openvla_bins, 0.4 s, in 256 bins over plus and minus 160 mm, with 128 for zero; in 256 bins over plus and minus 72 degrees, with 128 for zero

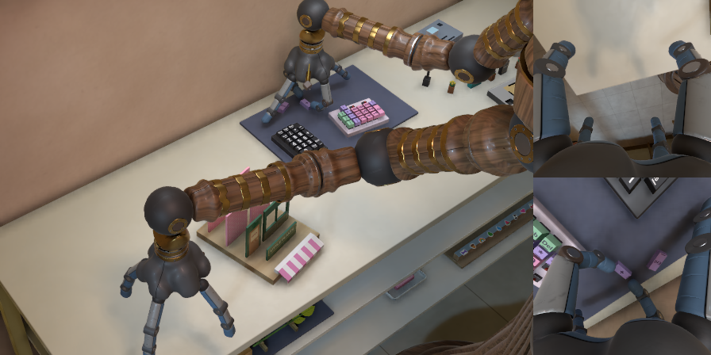R 108 -205 2227, -2 70 71, -64 -56 53, 38, tips 0 -29 163, 143 0 160, 0 29 163, -146 0 157. L -172 253 1579, -3 70 71, 39 -65 65, 195, tips 0 110 179, 110 0 179, 0 -110 179, -110 0 179. Base. Camera 1469, 3 -70 -72

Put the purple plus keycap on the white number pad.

128 131 130 128 128 128 35 128 133 128 127 128 129 128 124 128 128 128 128 128 128 128 128 128 128 255 128 128 128 128 128 128 128 128 128 128 128 128 128 128 128
